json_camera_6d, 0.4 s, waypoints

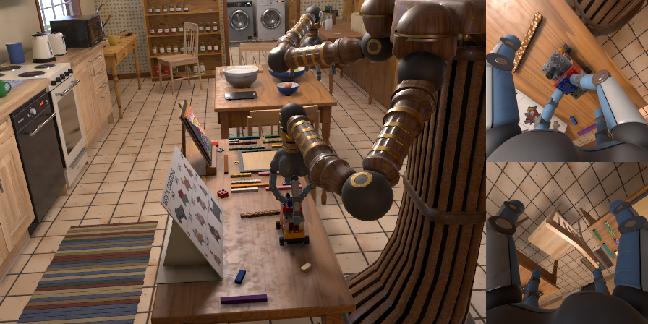R 351 -452 2355, 4 92 39, -99 10 -11, 195, tips 0 -110 179, 109 0 179, 0 109 179, -109 0 179. L 157 115 1487, 5 87 49, 100 -6 1, 25, tips 0 22 178, 116 0 177, 0 -23 178, -115 0 177. Base. Camera 1598, -4 -92 -39
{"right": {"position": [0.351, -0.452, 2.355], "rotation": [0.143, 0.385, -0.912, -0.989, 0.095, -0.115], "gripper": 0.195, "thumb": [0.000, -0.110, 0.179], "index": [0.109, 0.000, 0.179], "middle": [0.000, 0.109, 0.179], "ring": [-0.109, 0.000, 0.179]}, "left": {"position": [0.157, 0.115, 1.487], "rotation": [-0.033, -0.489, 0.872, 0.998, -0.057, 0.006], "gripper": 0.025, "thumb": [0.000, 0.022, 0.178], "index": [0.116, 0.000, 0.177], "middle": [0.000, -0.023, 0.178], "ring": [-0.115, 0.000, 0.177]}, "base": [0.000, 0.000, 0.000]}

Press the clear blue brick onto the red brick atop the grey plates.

{"right": {"position": [0.351, -0.452, 2.355], "rotation": [0.143, 0.385, -0.912, -0.989, 0.096, -0.115], "gripper": 0.195, "thumb": [0.000, -0.110, 0.179], "index": [0.109, 0.000, 0.179], "middle": [0.000, 0.109, 0.179], "ring": [-0.109, 0.000, 0.179]}, "left": {"position": [0.156, 0.119, 1.488], "rotation": [-0.032, -0.489, 0.872, 0.998, -0.056, 0.005], "gripper": 0.010, "thumb": [0.000, 0.007, 0.170], "index": [0.116, 0.000, 0.177], "middle": [0.001, -0.002, 0.166], "ring": [-0.115, 0.000, 0.177]}, "base": [0.000, 0.000, 0.000]}
